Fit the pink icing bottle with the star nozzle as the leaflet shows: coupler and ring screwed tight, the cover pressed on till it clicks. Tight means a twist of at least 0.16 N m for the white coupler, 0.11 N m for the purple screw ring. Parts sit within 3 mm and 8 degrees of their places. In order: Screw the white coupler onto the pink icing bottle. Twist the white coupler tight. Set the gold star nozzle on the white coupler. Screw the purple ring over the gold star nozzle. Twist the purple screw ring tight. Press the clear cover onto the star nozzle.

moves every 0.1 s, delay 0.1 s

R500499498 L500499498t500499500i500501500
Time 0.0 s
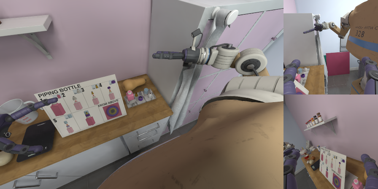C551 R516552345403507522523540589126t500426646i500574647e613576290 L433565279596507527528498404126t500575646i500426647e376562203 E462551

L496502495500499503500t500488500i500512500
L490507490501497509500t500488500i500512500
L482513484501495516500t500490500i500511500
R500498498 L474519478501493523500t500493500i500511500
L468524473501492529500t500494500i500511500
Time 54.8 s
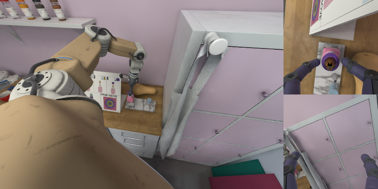C547 R615554218517507598590540481126t500426646i500574647e565578119 L478630380478598498490500600044t500531646i500470646e455536356 E549547

L498499501500449500500e505504500
L497499500500456500500t500495500i500505500
L498498500500471500500t500499500i500503500
L498499499500484500500t500491498i500514497
L499499499500494500500t500496500i500504500
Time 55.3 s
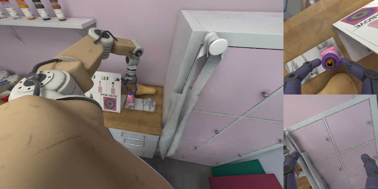C547 R615554218517507598590540481126t500426646i500574647e565578119 L478630380487597482418500558038t500528646i500473646e457538356 E549547

Lt500497501i500498501
Lt500496499i500509498
Lt500487496i500524492
L499499499500504500500t500479491i500535484
L500499498501523500500i500533485
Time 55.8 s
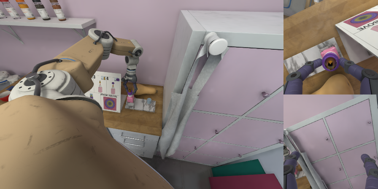C547 R615555218517507598590540481126t500426646i500574647e565578119 L478630380488597481415500553030t500524645i500477646e456539356 E549547

L501499498501545500500t500477491i500533485e506490500
L501499498500557500500
L500499498500558500500
L500499497500557500500
L499499497500558500500
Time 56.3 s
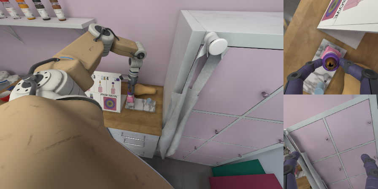C547 R615555218517507598590540481126t500426646i500574647e565578119 L478631380479598495475500597029t500523645i500478646e457535356 E549547

L499500497500557500500
L498500497500558500500e477500499
L499499497500558500500e469505498
L498499498500557500500
L498500498500558500500e463508494
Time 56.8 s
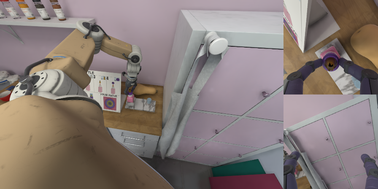C547 R615554218517507598590540481126t500426646i500574647e565578119 L478630379485597516573500568029t500523645i500478646e446533356 E549547

L497500498500554500500t500483494i500526490
L498499499500534500500t500494499i500509498
L499499499t500501500i500499500
Lt500503500i500497500
Lt500504500i500496500
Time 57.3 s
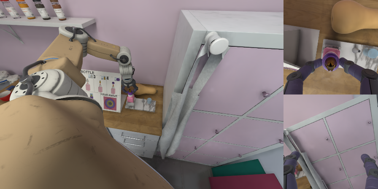C547 R616554218517507598590540481126t500426646i500574647e566577119 L478630379499597523600500502032t500525646i500476646e434535353 E549547

hold
hold
Lt500501500i500498500
L499499499500496500500t500502500i500498500
L500498500500476500500
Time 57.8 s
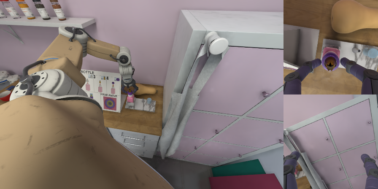C547 R615554218517507598590540481126t500426646i500574647e566577119 L478631379499597523600500503040t500529645i500472646e434535353 E549547

L501498500500454500500
L502498501500443500500i500499500
L502498501500440500500
L501498500501440500500
Re501500501 L499499500500441500500e528500502
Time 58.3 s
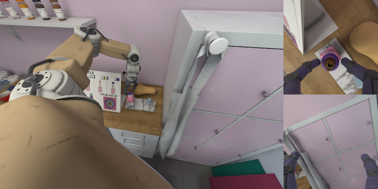C547 R615554218517507598590540481126t500426646i500574647e565577119 L478630380483598514562500578043t500530646i500470646e445536356 E549547

L499499501500440500500e527495501
L499498502500441500500
L499498502500441500500
L498499501500442500500e510504500
L497499500500448500500
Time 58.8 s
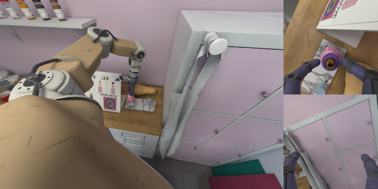C547 R615554218517507598590540481126t500426646i500574647e565578119 L478631380480598491458500591043t500530646i500470646e456537356 E549547

L498498500500456500500
L498499500500471500500t500497500i500506499
L498499499500484500500t500496500i500504500e499500500
L499499499t500497500i500502500
Lt500492498i500512497
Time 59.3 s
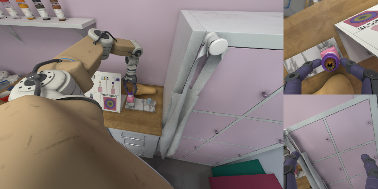C547 R615554218517507598590540481126t500426646i500574647e565578119 L478631380488597481415500553037t500527645i500474646e456539356 E549547

L499499499500500500500t500484495i500525492
Lt500478492i500533486
L499498499
L499498499500504500500t500477491i500532486
L500499499500524500500
L501500498501546500500
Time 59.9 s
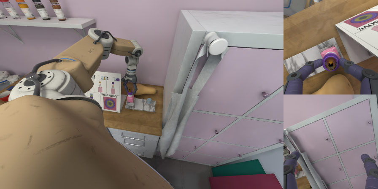C547 R615554218517507598590540481126t500426646i500574647e565578119 L478631380488597481416500554029t500524645i500478645e456538356 E549547

L501499497501555500500
L500499497500558500500e500489499
L500500497500558500500
L500499497500557500500
L499499497500559500500
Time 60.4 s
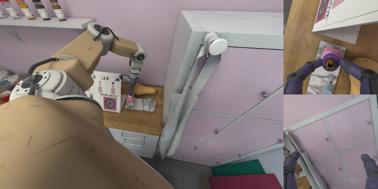C547 R615555218517507598590540481126t500426646i500574647e565578119 L478631380478597499496500600029t500523645i500477645e456534356 E549547

L499500497500557500500e476501499
L498500497500558500500e469506498
L498499497500558500500
L498500498500557500500e465510495
L497500498500554500500t500483494i500525490
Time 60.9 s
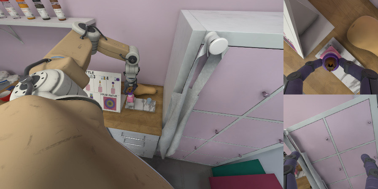C547 R615554218517507598590540482126t500426646i500574647e566578119 L478631379489597520586500551029t500523645i500477645e443533355 E549547

L497499499500535500500t500494499i500509498
L499499499t500501500i500499500
L500499499500502500500t500503500i500497500
Lt500504500i500497500
Li500498500
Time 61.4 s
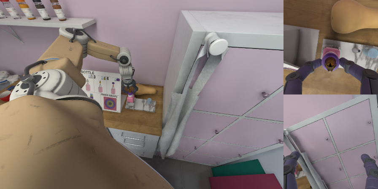C547 R616555218517507598590540481126t500426646i500574647e566578119 L478631379499597523600500502034t500525645i500475646e434536353 E549547

L499499499t500501500
Lt500501500i500498500
L499499499500496500500t500502500
L500498500500476499500i500498500
L501498500500454499500
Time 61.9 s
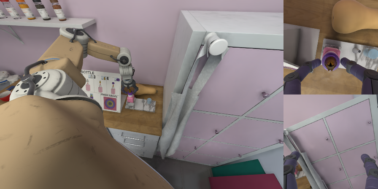C547 R616555218517507598590540481126t500426646i500574647e565578119 L478632379498597523600500507041t500529645i500472646e434536353 E549547

L502498500500442500500t500501501i500499501
L501498501500441501500
L500498501500441500500
L500499500500440500500e528499503
L499499500500441500500e527493501
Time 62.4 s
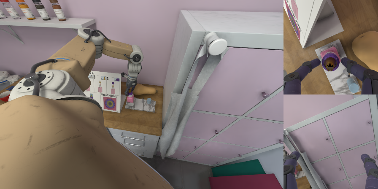C547 R615555218517507598590540481126t500426646i500574647e565578119 L478631379480598510543500590043t500530646i500470647e448538356 E549547

L499498502500441500500
L499498502500442500500
L498499501500442500500e510504500
L497499501500447500500
L498498501500456500500t500493500i500506500
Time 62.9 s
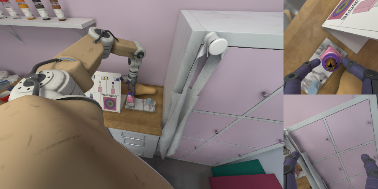C547 R615554218517507598590540481126t500426646i500574647e565578119 L478631380482598487442500581043t500530646i500470647e457538356 E549547

L498499499500470500500t500489500
L498499499500484500500t500494500i500506500
Li500502499
Lt500491496i500515495
L500499498500500500500t500482493i500527489
